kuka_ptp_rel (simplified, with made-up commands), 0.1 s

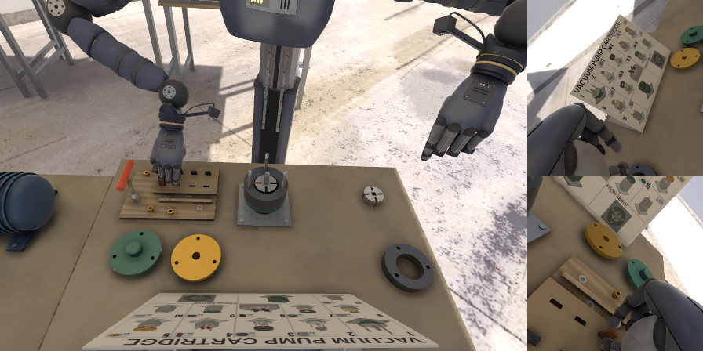R joints 51 52 -101 120 1 -63 82, 418 -165 887, 9 -7 -99, 97 25 7, 6, tips 15 32 125, 16 62 125, 7 44 74, -10 40 66, -21 39 60. L joints 120 98 -115 125 87 -58 3, 420 370 1150, 1 0 -100, -91 42 -1, 5, tips 15 -32 125, 15 -61 126, 7 -44 74, -10 -40 66, -21 -39 59. Torso joints 837. Base. Camera 864 145 1490, -65 -11 -75, -23 97 6

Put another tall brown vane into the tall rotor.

R: GRIP(0.0)
R: SET_thumb({thumb_x 0.1, thumb_y 2.5, thumb_z 0.0})
R: SET_index({index_x 0.0, index_y -2.4, index_z 0.0})
